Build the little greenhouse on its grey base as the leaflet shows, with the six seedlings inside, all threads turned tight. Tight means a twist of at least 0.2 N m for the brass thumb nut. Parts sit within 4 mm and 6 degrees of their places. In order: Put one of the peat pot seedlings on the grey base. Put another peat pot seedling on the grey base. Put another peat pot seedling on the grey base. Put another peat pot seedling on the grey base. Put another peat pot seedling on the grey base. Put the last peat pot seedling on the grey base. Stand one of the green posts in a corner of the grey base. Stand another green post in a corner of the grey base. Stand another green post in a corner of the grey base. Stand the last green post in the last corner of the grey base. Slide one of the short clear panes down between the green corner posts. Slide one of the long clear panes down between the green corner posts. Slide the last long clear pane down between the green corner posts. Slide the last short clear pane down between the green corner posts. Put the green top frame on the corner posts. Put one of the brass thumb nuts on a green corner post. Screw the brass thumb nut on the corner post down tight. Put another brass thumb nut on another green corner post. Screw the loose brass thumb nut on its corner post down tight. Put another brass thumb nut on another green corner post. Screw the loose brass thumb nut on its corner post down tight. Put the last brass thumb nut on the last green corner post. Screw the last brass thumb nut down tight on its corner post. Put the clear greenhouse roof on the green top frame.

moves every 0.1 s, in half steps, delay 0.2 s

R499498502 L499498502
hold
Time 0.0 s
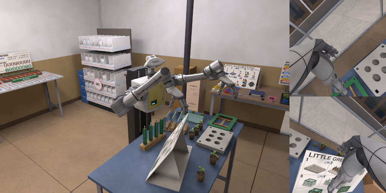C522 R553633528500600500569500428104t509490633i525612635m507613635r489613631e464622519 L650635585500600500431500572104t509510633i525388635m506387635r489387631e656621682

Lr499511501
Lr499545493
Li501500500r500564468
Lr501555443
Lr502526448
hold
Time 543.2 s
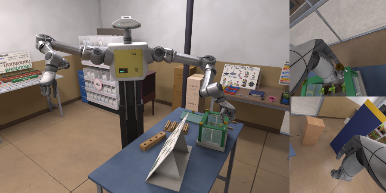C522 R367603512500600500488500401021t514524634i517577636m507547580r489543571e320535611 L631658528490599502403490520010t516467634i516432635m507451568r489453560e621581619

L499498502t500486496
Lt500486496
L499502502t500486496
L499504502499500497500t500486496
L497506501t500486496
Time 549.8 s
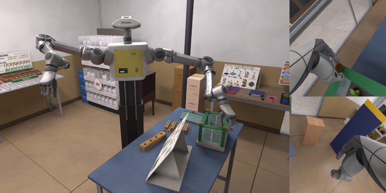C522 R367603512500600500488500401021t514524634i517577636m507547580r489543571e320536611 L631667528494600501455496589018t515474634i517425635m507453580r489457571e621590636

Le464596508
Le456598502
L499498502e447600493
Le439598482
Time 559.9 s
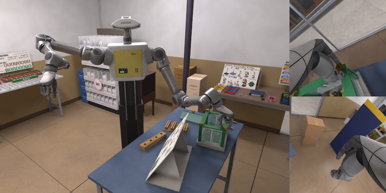C522 R366603512500600500488500401021t514524634i517577636m507547580r489543571e320536611 L631667528501600501409500541012t515471635i516433636m507453580r489456571e569649611

L501500503500558500500t503476493i503516494r500500497
L503498504499582502500t502477493i503518493m500500496r500500497
L503498504501598503500t502480494i503519493m500500497r500500497
L503498504499606502500t502480494i503520493m500500497r500500497
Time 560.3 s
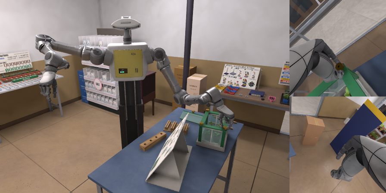C522 R366603512500600500488500401021t514524634i517577636m507547580r489543571e320536611 L631667528501600501431500573008t516466634i517432635m507453577r489456568e576647619

L501498503498606504500t502480493m500500497r500500497
L501498503498606504500t502480493m500500497r500500497
L501498503498608504500t502480493m500500497r500499497e572428483
L501498503500608504500t502480493m500500497r500499497
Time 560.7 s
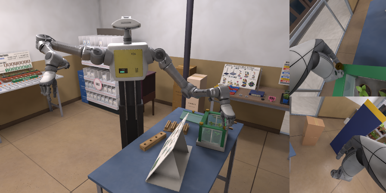C522 R366603512500600500488500401021t514524634i517577636m507547580r489543571e320536611 L631667528502600502503498600008t516466634i517432635m507452573r489456565e595635628

L502498501500606504500t502480494m500500497
L504496502501604503500t501480494m500500497r500499498
L501496503501600503500t501480494m500499497
L501496503501596503500t501480493r500499499
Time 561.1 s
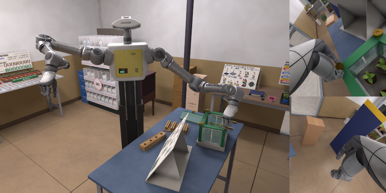C522 R366603512500600500488500401021t514524634i517577636m507547580r489543571e320536611 L631667528501600501580499560008t516466634i517432635m507452569r489455561e605619615

L501496503501586503500t501480493r499499499
L500496504502552501500t501480493
L500496504t501481494
Lt501481494
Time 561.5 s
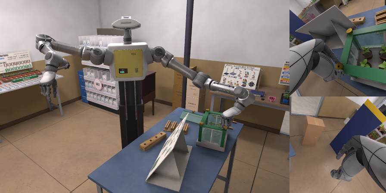C522 R366603512500600500488500401021t514524634i517577636m507547580r489543571e320536611 L631667528500600500599500516008t516466634i516432635m507451568r489454560e605607596

Lt501481494
Lt501485495i503515495
Lt500495499i501505499
Lt500501500i500499500
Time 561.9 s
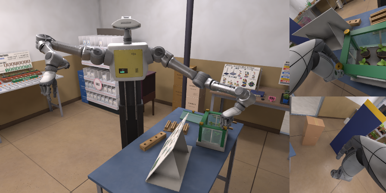C522 R366603512500600500488500401021t514524634i517577636m507547580r489543571e320535612 L631667528500600500599500516009t516466634i517431635m507451568r488454560e604607595

L498494504500498500500
L496492503500492500500t500501500
L496492503500470500500t500501500i500500499
L496496503498446499500t500503500i500498500
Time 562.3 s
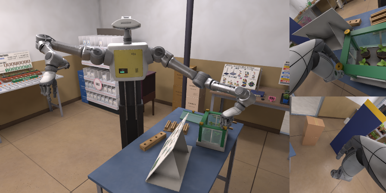C522 R367603512500600500488500401021t514524634i517577636m507547580r489543571e320535611 L631667528500600501598500518011t516468634i516429636m507451568r488454560e605607597

L498498504498426499500t499505500i500495500m500501503r500501503
L498498504498414499500m500501506r500501506e491564586
L498498504498408499500i500498500m500500506r500501507
L499500502497404501500i500501500m500500507r501501506
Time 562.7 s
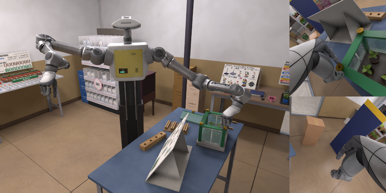C522 R367603512500600500488500401021t514524634i517577636m507547580r489543571e320535612 L631666528501600502577498564017t515472634i516425635m507452571r488455563e606618614

L498500499496402500500m500501506r501501505
L497500501496400498500r501501504e449568546
L497498501496400498500m499500502
L497498501498400499500m499500502
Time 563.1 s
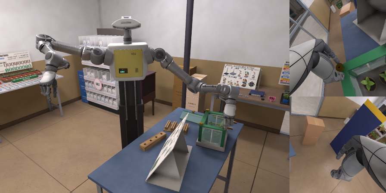C522 R367603512500600500488500401021t514524634i517577636m507547580r489543571e320536611 L631666528500600502515499599017t515473634i517426635m507453578r489456570e598631628

L497498501499402497500e424562474
L497500501500402496500
L498500499500404496500
L498498499499414497500
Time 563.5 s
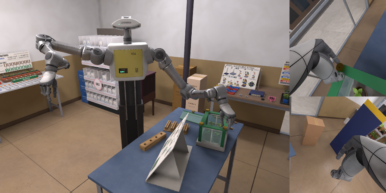C522 R366603512500600500488500401021t514524634i517577636m507547580r489543571e320536611 L631666529499600500437499578017t515473634i517426636m506454580r490456571e583644624

L498498499501446498500
hold
hold
L501498503501500498500
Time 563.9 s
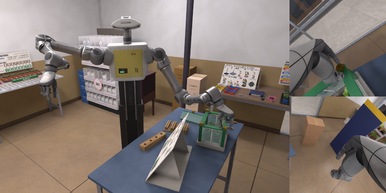C522 R366603512500600500488500401021t514524634i517577636m507547580r489543571e320536611 L631666528500600500415500553017t515473634i517426636m506454580r490456571e574648616

hold
L499500502t500498500i499502500
L501504503500502500500t501494500i500505500
L503506504
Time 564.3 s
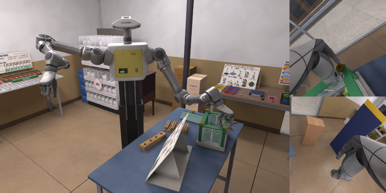C522 R366603512500600500488500401021t514524634i517577636m507547580r489543571e320536611 L631666528500600500415500553017t515473634i516426636m506454580r490456571e574648616

L503504504500502500500t501495500i500506500
L501500503500502500500t500500499i500506500
L501498503500504500500t500501500i500503500
L502500501500512500500t501492498i501507498m500500499r500500499
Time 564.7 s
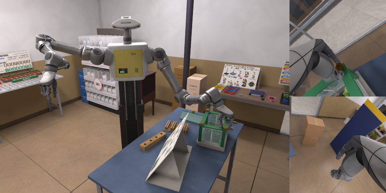C522 R366603512500600500488500401021t514524634i517577636m507547580r489543571e320536611 L631667529500600501416500555010t515468635i516431636m506453580r490456571e574648616

L501500503500532500500t502483495i502513495m501500497r500500497
L501498503500556500500t503477493i503518493
L503498504499578502500t502479493m500500496r500500497
L503498504499592502500t502480494m500500497r500500497
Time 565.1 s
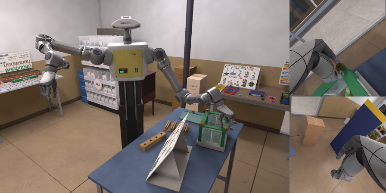C522 R366603512500600500488500401021t514524634i517577636m507547580r489543571e320536611 L631667528501600501431500573008t516467634i517432635m507453578r490456569e579646621

L501498503499596502500t502480494m500500497r500500497
L501498503498598504500t502480494i503519493m500500497r500500497
L501498503500598504500t502480494m500500497r500500497e570432496
L503498504500598504500t502480494m500500497r500499497
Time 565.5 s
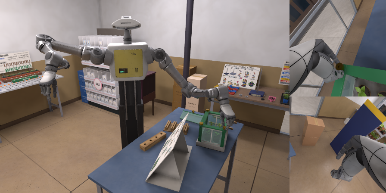C522 R366603512500600500488500401021t514524634i517577636m507547580r489543571e320536611 L631667528502600501504499600008t516467634i517432635m507453574r490456565e595635630

L501498503500598504500t502480494m500500497r500499497
L501498503501596503500t502480494m500500497e532436426
L501498503499594502500t502481494m500499497r499499498
L500498504501590503500t501481494
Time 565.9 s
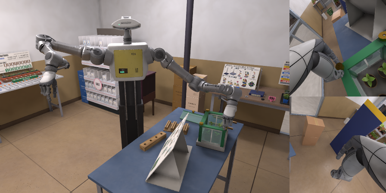C522 R366603512500600500488500401021t514524634i517577636m507547580r489543571e320536611 L631667528501600501563498578008t516466634i517432635m507453570r490455562e605621620

L500498504501586503500t501481494m500499498r499499499
L502496505502578501500t501481494m500499499r500499499
L502496505502548501500t501481494
L500496504t501482494
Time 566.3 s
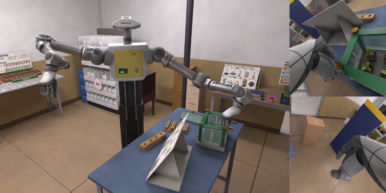C522 R366603512500600500488500401021t514524634i517577636m507547580r489543571e320536611 L631667528500600499598500521008t516466634i517431635m507452568r489454560e606609600

Lt501482494
Lt501482494
L500498504500500500500t501482494
Lt501482494
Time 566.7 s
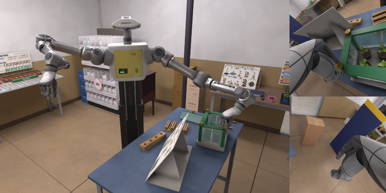C522 R367603512500600500488500401021t514524634i517577636m507547580r489543571e320535612 L631667528500600500598500518008t516466634i516431635m507451568r489453560e605607597

Lt501482494
Lt501482494
Lt501484495i503517494
Lt500493498i501507498
L500498504501500498500t500501500i499500500
L498494504501498498500i500499500
L496492503501494498500t500501500
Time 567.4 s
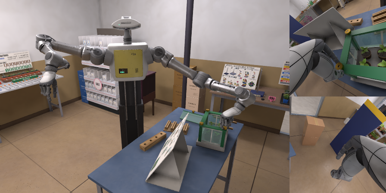C522 R366603512500600500488500401021t514524634i517577636m507547580r489543571e320536612 L631667528500600500598500518009t516466634i516430635m507451568r489453560e605607597

L496494503500474500500t500501500
L496496503500450500500t499502500i500499500
L498496504500430500500t499504500i500496500
L498498504498418499500
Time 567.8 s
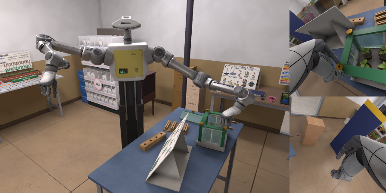C522 R367603512500600500488500401021t514524634i517577636m507547580r489543571e320536611 L631666528501600501593499537012t515468634i516429636m507451568r489453560e607611605

L498500504497410501500i500498500m500500501r500501501
L499500502497404501500m500501506r500502505
L499498502496402498500t500501500r500501507e467562571
L497498501496402498500m500500506r500500507
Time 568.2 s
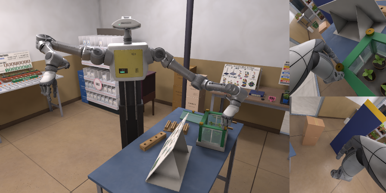C522 R367603512500600500488500401021t514524634i517577636m507547580r489543571e320536611 L631666528500600502551498586017t515472634i516425636m507452569r489455561e605622624

L497498501496402498500m499499504r500501506e446568530
L497498501496404498500m499499504r500502505
L497500501499402497500
L497500501499402497500m500500502
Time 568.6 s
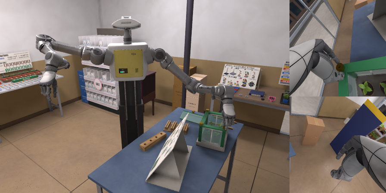C522 R366603512500600500488500401021t514524634i517577636m507547580r489543571e320536611 L631666529500600501489499599017t515472634i516425636m507452575r489456569e595636631

L498498499499404497500m500500502
L497498501499408497500
L497498501502436496500m500500502
L497498501502474496500m500501501
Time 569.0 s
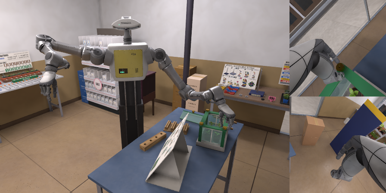C522 R366603512500600500488500401021t514524634i517577636m507547580r489543571e320536611 L631666529499600499421500561018t515472634i517425636m507452578r489457571e580646621

Lm500501501
Lm500501501
L501500503
hold
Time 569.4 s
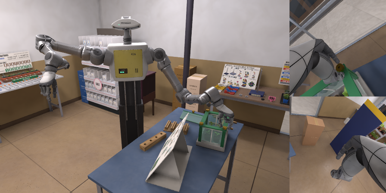C522 R366603512500600500488500401021t514524634i517577636m507547580r489543571e320536611 L631666528501600500415500552017t515472634i517425636m507453580r489457571e578646618

L502502501t501498500i500503500
L504504502t501496500i500506500
L503506504t501496500
L503504504t501496500i500506500
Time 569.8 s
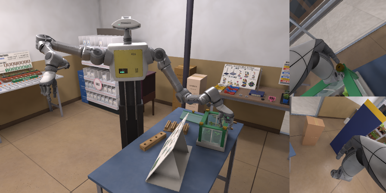C522 R366603512500600500488500401021t514524634i517577636m507547580r489543571e320536611 L631667528501600500415500552014t515471634i517428636m507453580r489457571e578646618

Lt500501500i500506500
Li500504500
L499500502500502500500t501494499i501507498m500500499r500500499
L499500502500504500500t502484496i502512495m500500497r500500497
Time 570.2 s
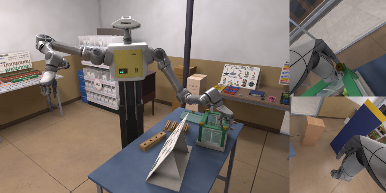C522 R366603512500600500488500401021t514524634i517577636m507547580r489543571e320536611 L631667529501600500415500552011t515470634i517432636m507453580r489457571e578647618

L501498503500516500500t502478493i503518492
L501498503500540500500t502479493i503518493m500500496r500500497
L501498503499564502500t502480494i503519494m500500497r500500497
L503498504499586502500t501480494m500500497r500500497
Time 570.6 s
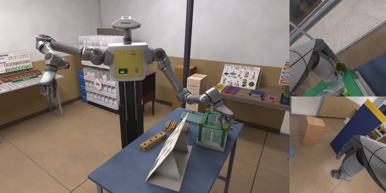C522 R366603512500600500488500401021t514524634i517577636m507547580r489543571e320536611 L631668528501600501423500564008t516468634i517433635m507453577r489457568e580646622

L503498504499598502500t501481494i503520493m500500497r500499497
L503498504501602503500t501481494m500500497r500499497e575436530
L503498504501604503500t501481494m500500497r500499497
L501498503498602504500t501481494m500500497r500499497e563428483
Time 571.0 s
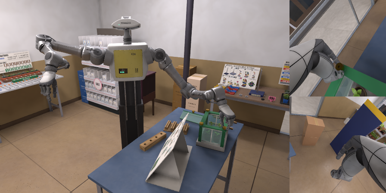C522 R366603512500600500488500401021t514524634i517577636m507547580r489543571e320536611 L631668528501600502482499598008t516468634i517433635m507453573r489456564e595635631

L501498503498602504500t501481494m500500497
L503498504501604503500t501481494m500500497r500499498
L503498504501602503500t501481494m500499497r500499499e522438406
L503498504501598503500t501481494r500498499
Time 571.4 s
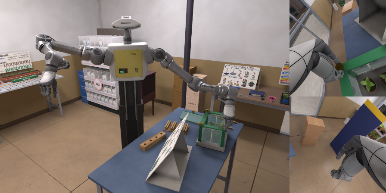C522 R366603512500600500488500401021t514524634i517577636m507547580r489543571e320536611 L631668528502600501547499588008t516467634i516433635m507453570r489455562e607620623

L503498504501594503500t501481494
L502498505502590501500t501481494
L502496505503574499500t501481494
L502496505504540500500t501482494
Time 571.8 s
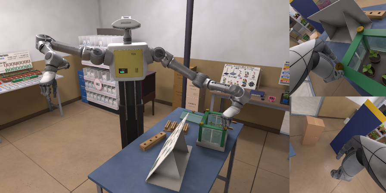C522 R366603512500600500488500401021t514524634i517577636m507547580r489543571e320536611 L631668528500600499596500527009t516467634i516433635m507452568r489453560e607608601

Lt501482494
Lt501482494
Lt501482494
L500498504500500500500t501482494
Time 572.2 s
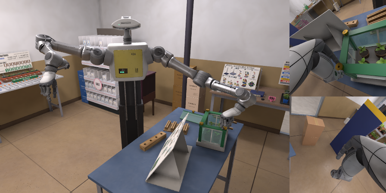C522 R366603512500600500488500401021t514524634i517577636m507547580r489543571e320535612 L631668528500600501600500510009t516467634i516433636m507452568r489453560e605605594

Lt501482494
Lt501481494
Lt501481494
L498498504500500500500t501481494
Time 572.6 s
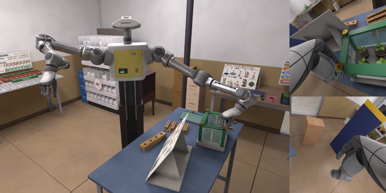C522 R366603512500600500488500401021t514524634i517577636m507547580r489543571e320535612 L631668528499600500600500510009t516467634i516433635m507452568r489453560e605604593

Lt501481494
Lt501481494
Lt501481494
Lt500485496i503517495
L502498505t500494499i501506499
L502496505501500498500t500501500i500499500
L502494505501498498500
L500490504499492497500i500500499
L500492504498472499500t500501500
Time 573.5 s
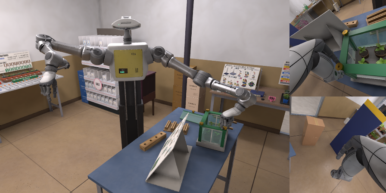C522 R366603512500600500488500401021t514524634i517577636m507547580r489543571e320536612 L631667528500600501599500510011t515468634i516430636m507452568r489453560e605604594

L500496504500448500500t500503500i500499500
L500498504500428500500t499504500i500497500
L499498502498418499500i500497500
L499498502496410500500t500501500i500498499
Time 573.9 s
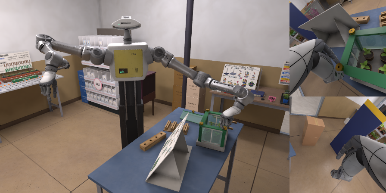C522 R367603512500600500488500401021t514524634i517577636m507547580r489543571e320535612 L631667529501600502590498544015t515471634i516428636m507452568r489453560e608611607

L499498502496406500500
L498498504497402501500i500499500m500501505r500502505
L496498503496400500500t500501500m500501506r500503507e466562566
L497498501496402498500m500500506r500503507
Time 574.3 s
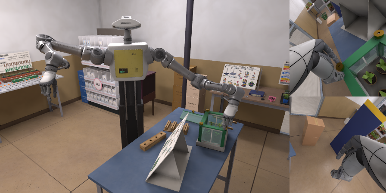C522 R367603512500600500488500401021t514524634i517577636m507547580r489543571e320536611 L632667529500600502541498591017t515472634i516426635m507452568r489454561e606621627

L496498500496402498500m500500503r500501505
L496498498497400496500m500500502r500500503e433570490
L497500501499400497500i500501500m500500502r500500503
L497500501499402497500m500500502
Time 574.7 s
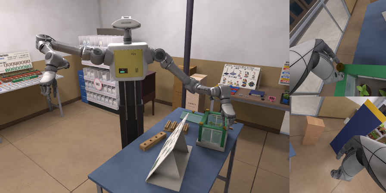C522 R366603512500600500488500401021t514524634i517577636m507547580r489543571e320536611 L631666529500600501469499595018t515473634i516425636m507453574r489456569e595635632

L498500499499400497500m500500502
L498500499501400498500m500500502
L497498501502400496500m500500502
L497498501502400496500m500500502
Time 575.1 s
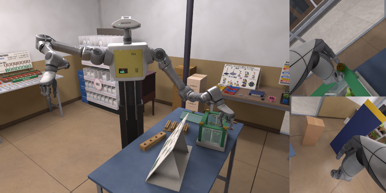C522 R366603512500600500488500401021t514524634i517577636m507547580r489543571e320536611 L631666529499600499413499549017t515473634i516426636m507453576r489456571e580645619

L498498499502404496500m500500502
L498498499504438497500m500500502
L497498501503476499500
hold
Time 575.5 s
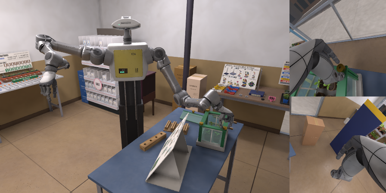C522 R366603512500600500488500401021t514524634i517577636m507547580r489543571e320536611 L631666528500600500401500488017t515473634i516426636m507453579r489456571e570644601

hold
L499504502503502499500i500502500
L499508502t501496501i500505500
L500506500500502500500i500506500
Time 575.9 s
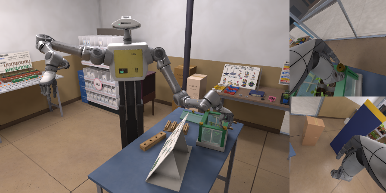C522 R366603512500600500488500401021t514524634i517577636m507547580r489543571e320536612 L631667529501600501401501486017t515473634i516426636m507453579r489456571e570644601

Lt501496500i500506500
L501498503500504500500t501495500i500506500
L500498504500512500500t500499500i500502500
L501498503500534500500t501491498i501508498r500500499e518506534
